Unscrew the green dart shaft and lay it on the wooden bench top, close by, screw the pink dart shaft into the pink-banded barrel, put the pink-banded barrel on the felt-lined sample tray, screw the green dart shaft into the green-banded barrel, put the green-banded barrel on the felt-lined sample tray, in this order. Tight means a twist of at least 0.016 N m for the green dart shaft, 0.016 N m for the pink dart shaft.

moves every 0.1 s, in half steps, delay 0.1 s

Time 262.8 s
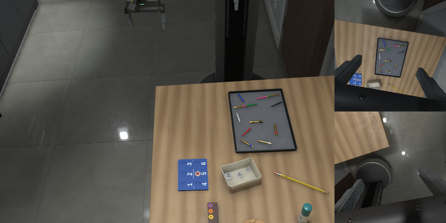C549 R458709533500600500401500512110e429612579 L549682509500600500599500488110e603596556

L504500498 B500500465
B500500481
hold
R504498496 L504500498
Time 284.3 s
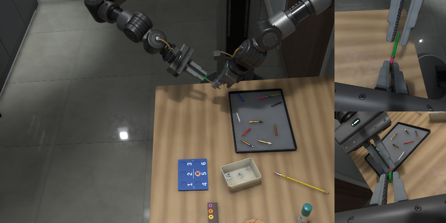C549 R508742495576557469444534425013e414702563 L517750492447582522537500593006e607662499

R500498500587566467500
R500500500580560469500
R500500500550538479500
hold
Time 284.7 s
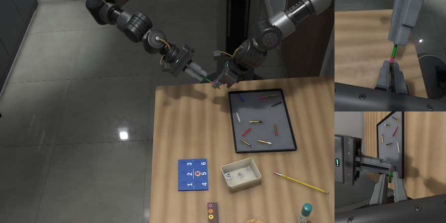C549 R508743495576557469437576487013e415705564 L517750492447582522537500593006e607662499

R500500500504502498500
R501500501500500500487
hold
hold
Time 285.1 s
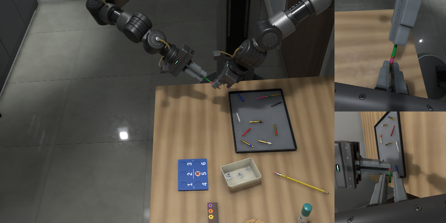C549 R508742495576557469438578491012e415705564 L517750492447582522537500593006e607662499

R500500500
R500500500494496503500
R500500500465474514500
R500500500433450527500e496482499
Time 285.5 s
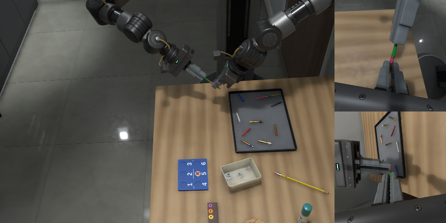C549 R508743495576557469437576486004e415705564 L517750492447582522537500593006e607662499

R500500500416436533500
R500498500414436534500
R500500500414436534500
R500498500413434536500
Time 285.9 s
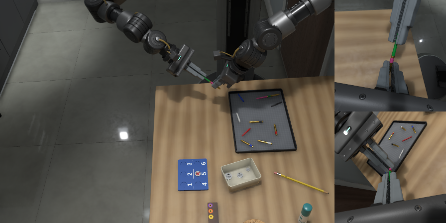C549 R508743495576557469444533424004e414702563 L517750492447582522537500593006e607662499

R500500500414434534500
R500500500413436533500e496482499
R500500500413436533500
R500500500412436535500
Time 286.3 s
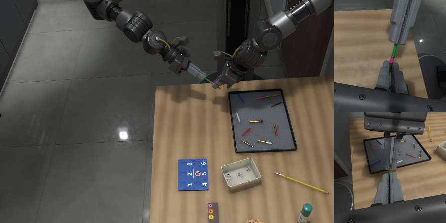C549 R508743495576557470488467407004e414699563 L517750492447582522537500593006e607662499

R500500500413436536500
R500500500414436534500
R500500500414434534500e498478496
R500500500413436533500
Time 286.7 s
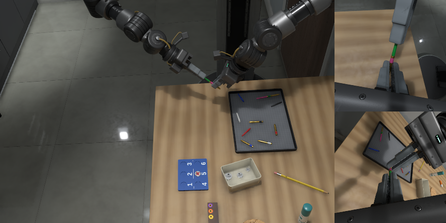C549 R508742495576557470539422450004e413696562 L517750492447582521537500593006e607662499

R500500500412436535500
R500500500412434535500
R500498500414436534500
R500500500414436534500e501476493
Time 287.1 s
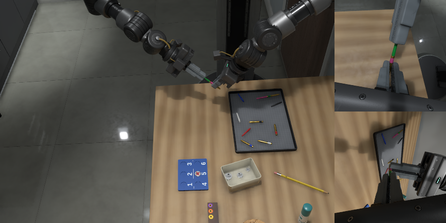C549 R508742495576557470564429528004e413692562 L517750492447582521537500593006e607662499

R501500501412436535500
R500500500414436534500
R500500500414434534500
R500500500414434534500
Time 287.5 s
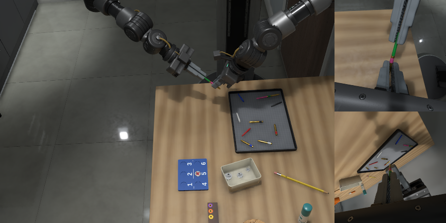C549 R508742495576557470548482586004e413688561 L517750492447582521537500593006e607662499

R500500500413436533500
R500500500413436533500
R500500500414436534500e503480494
R500500500419440533510
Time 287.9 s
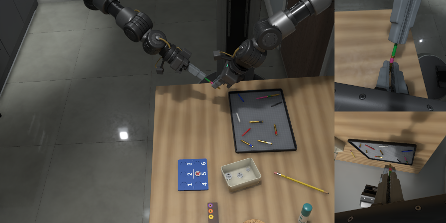C549 R508742495576557469500547588004e413686561 L517750492447582522537500593006e607662499

R500500500450462521509
R500500500482486507500
hold
R500500500500500500500
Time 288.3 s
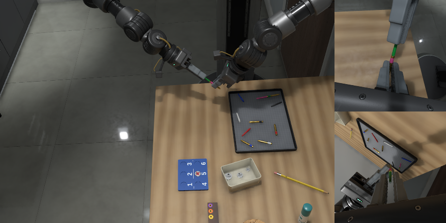C549 R508742495576557469475570567013e413683560 L517750492447582522537500593006e607662499

hold
hold
R501498501535526486500
R501498501570554473500
R500500500586564466500
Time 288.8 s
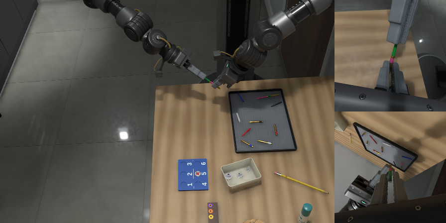C549 R508742495576557469488558580013e413683560 L517750492447582522537500593006e607662499

R500500500586564466500e499514504
R500500500588566465500
R500498500587566467500
R500502503587566467500
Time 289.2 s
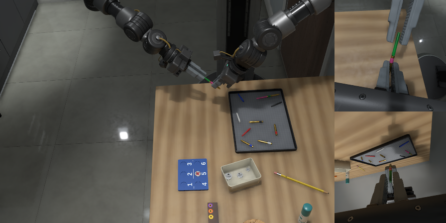C549 R508742495576558470539497592013e413687561 L517750492447582522537500593006e607662499

R501500501586566466500e500512500
R500500500587566464500
R500498500586564466500
R500498500586564466500
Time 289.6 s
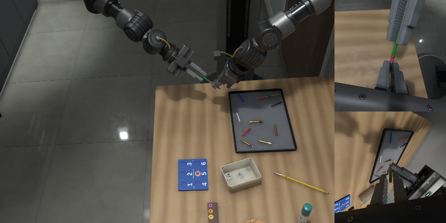C549 R508742495576557469565437543013e413690562 L517750492447582522537500593006e607662499

R501500501587566467500
R500500500587566467500
R501500499586564466500e503510500
R501500499586564466500
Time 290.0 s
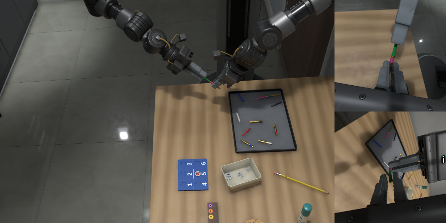C549 R508742495576558469548419467013e413694562 L517750492447582522537500593006e607662499

R501500501587566464500
R500502503587566467500
R500500500587564467500
R500498500586564466500
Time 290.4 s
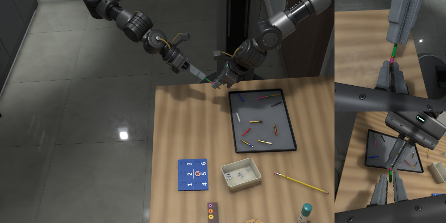C549 R508742495576558469500453412013e413697563 L517750492447582522537500593006e607662499

R500500500587566464500e501510501
R500498500586566466500
R500500500587564467500
R501500501588564465500
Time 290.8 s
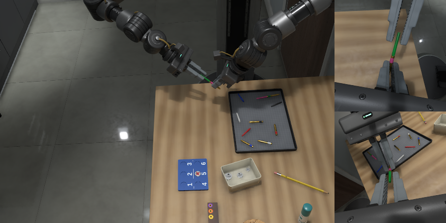C549 R508742495576557469451518415013e414700563 L517750492447582522537500593006e607662499

R500500500586564466500
R500500500586566466500
R500500500580560469500
R500500500550538479500
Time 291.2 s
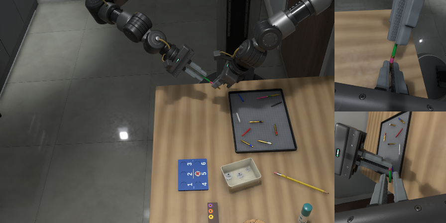C549 R508742495576557469435571472013e415704564 L517750492447582522537500593006e607662499

hold
R500500500504502498500
R501498501500500500488
hold
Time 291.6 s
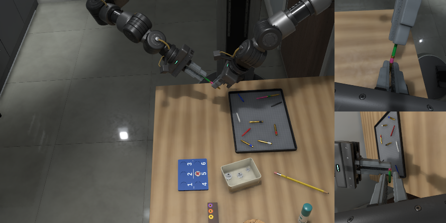C549 R508742495576557470438578492013e415705564 L517750492447582522537500593006e607662499

R500500500
hold
R500500500494496503500
R500500500465474514500e497486497
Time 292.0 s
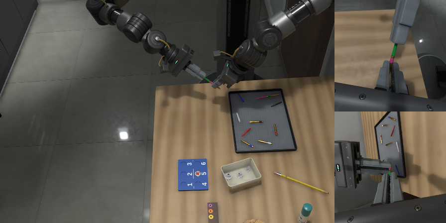C549 R508742495576557469438578491004e415705564 L517750492447582521537500593006e607662499

R500500500433450527500
R500500500416436533500
R500500500414436534500
R500500500414436534500
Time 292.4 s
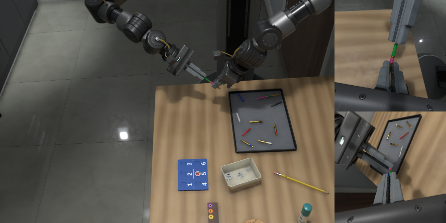C549 R508742495576557470439548436004e414703564 L517750492447582521537500593006e607662499

R500498500413436536500
R500500500414436534500e497480497
R500500500413436533500
R500500500412434535500
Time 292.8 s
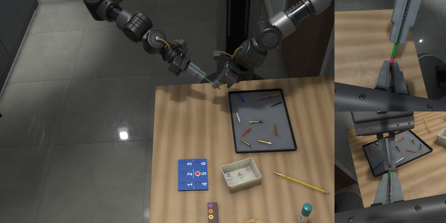C549 R508742495576557470475483405004e414699563 L517750492447582521537500593006e607662499

R500500500414436534500
R500500500413436536500
R500500500412436535500e497480497
R500500500412434535500
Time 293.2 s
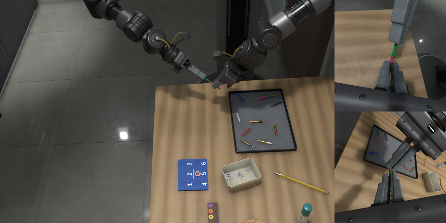C549 R508742495576557469527429435004e413696563 L517750492447582522537500593006e607662499

R500498500414434534500
R500500500414436534500
R501500501413436533500
R500500500413436533500e499484499
